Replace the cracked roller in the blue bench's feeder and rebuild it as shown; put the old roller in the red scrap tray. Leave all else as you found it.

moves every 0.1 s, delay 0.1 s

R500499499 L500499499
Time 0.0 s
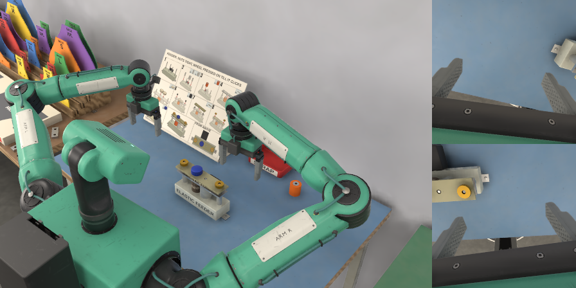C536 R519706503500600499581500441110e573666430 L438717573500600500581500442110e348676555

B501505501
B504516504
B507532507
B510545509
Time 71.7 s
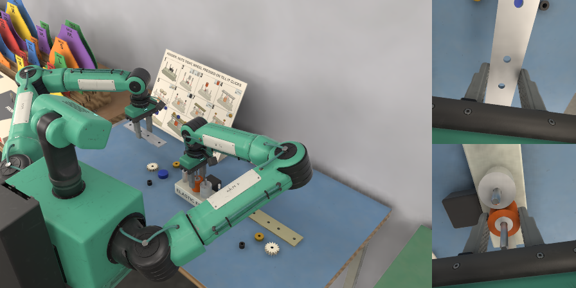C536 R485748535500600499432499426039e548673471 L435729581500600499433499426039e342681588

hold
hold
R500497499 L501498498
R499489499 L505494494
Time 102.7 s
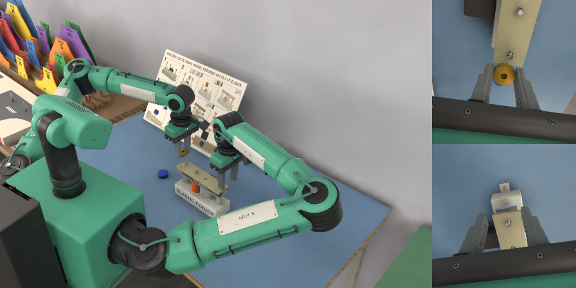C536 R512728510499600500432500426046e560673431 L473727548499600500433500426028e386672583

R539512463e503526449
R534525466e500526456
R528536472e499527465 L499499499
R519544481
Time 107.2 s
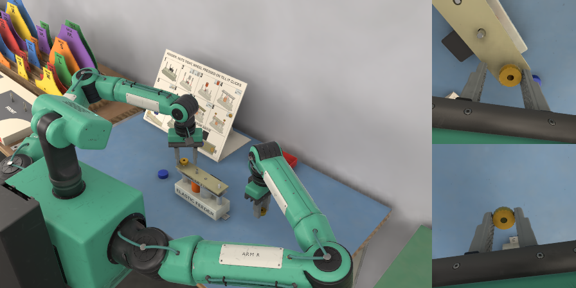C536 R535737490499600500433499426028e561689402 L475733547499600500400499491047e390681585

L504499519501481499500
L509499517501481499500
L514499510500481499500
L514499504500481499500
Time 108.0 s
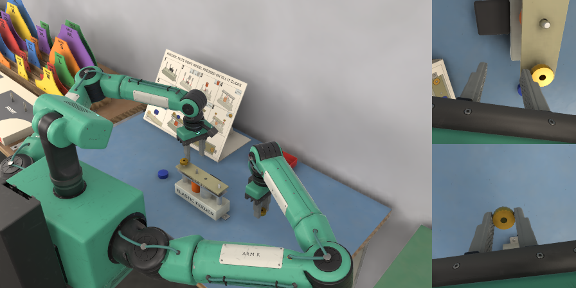C536 R535737490499600500433499426028e561689401 L482733554499600500420500440046e393679583

L497499487499481500500e504495497
L491499486499481500500
L484499488499481500500
L481499493499481500500
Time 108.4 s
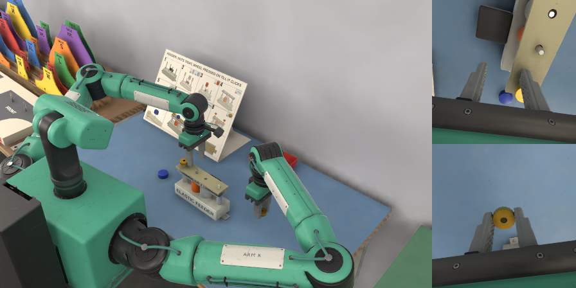C536 R535737489499600500432499426028e561689401 L483733548500600500440500420046e395675582

L478499501500481501500
L477499507500482501500
L477499510500481501500e481494504
L479499510500481501500e482493503
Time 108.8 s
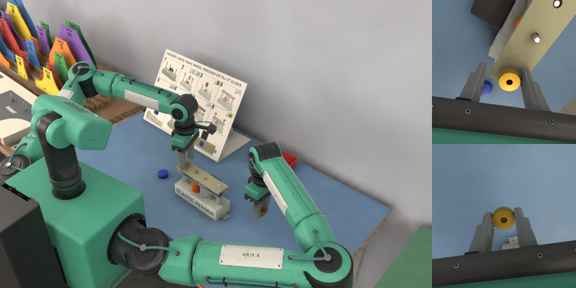C536 R535737489499600500433499426028e561689402 L474734548500600499464500407047e389674583

L483499512501481500500e483495503
L488499516501481500500e486497503
L494499519500481500500e490498502
L500500518500481499500
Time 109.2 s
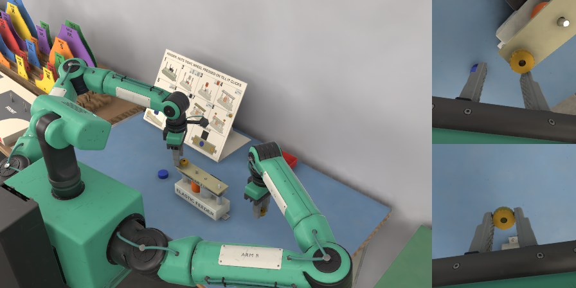C536 R534737489500600500433500426028e561689402 L468734552499600499491499400047e381672584

L507500511501485499500
L513500506501490499500
L518500500500495500500
L520500497
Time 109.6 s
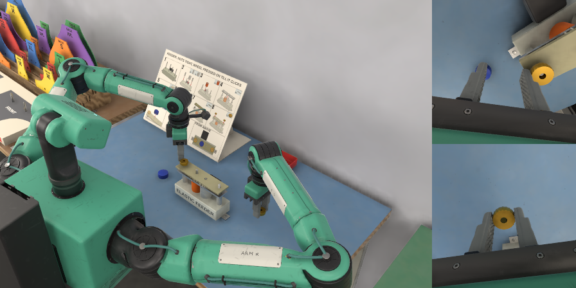C536 R535737490500600500433499426028e561689402 L471734558500600500510500400046e381671584

L522500492
L522500485
L512499476e518497492
L498498473e507494495
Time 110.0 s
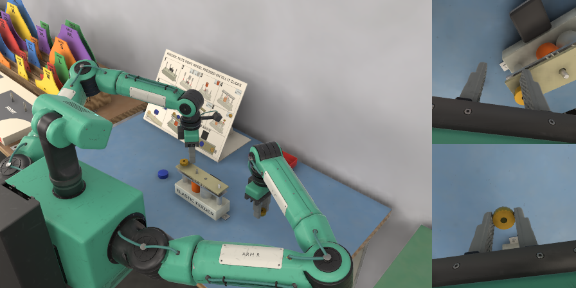C536 R535737489499600500432499426028e561689401 L480734554499600499510499401046e390672582

L482498478e493493500
L474499487
L480500495
hold
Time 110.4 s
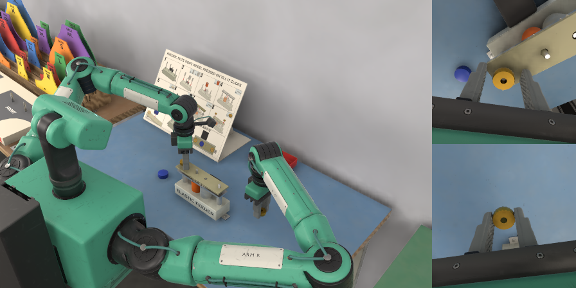C536 R535737490499600500433499426028e561689402 L473734546500600500510500401046e389669581

hold
hold
L497499505500493500500
L494499510500485499500
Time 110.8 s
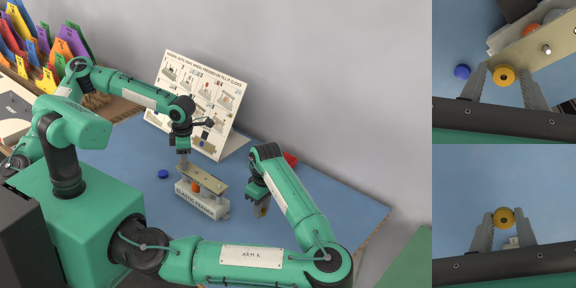C536 R535737490499600500432499426028e561689402 L473734546500600500511500401046e388669582

L488499507500481499500
L482499500500481500500
L480499503500481501500
L482499509500482500500e484494501
